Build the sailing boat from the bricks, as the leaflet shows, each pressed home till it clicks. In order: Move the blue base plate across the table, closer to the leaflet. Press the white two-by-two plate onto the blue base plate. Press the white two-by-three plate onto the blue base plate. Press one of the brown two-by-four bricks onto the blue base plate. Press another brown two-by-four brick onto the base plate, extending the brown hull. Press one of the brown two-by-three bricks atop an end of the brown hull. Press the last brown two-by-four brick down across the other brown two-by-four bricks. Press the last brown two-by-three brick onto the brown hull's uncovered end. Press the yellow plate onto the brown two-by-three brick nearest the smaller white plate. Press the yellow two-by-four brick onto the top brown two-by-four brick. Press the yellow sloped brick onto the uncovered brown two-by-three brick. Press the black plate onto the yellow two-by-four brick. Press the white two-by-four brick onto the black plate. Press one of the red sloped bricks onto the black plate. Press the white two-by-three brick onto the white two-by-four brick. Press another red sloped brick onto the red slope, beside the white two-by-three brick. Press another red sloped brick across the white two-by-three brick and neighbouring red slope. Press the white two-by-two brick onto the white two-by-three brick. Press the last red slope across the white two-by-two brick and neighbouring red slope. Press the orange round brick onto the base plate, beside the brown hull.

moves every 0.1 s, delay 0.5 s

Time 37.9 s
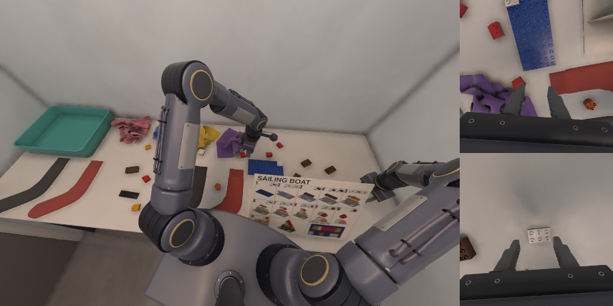C557 R654693311500600500531500405055e616574277 L520670359500600501459501409038e471555329 E520557

R499499499 L487510499500503500500
L494508499
hold
hold
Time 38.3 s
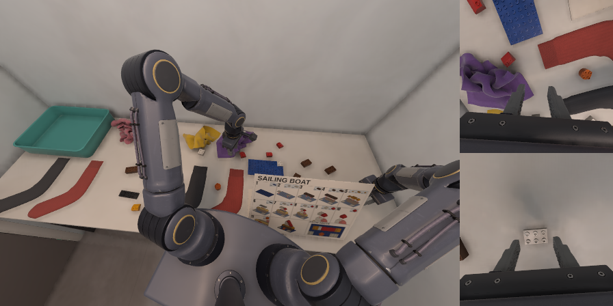C557 R654694310500600500531500405055e617575277 L500668359500600500449500414038e457551326 E520557

hold
R499507500
R498516500
R498518500
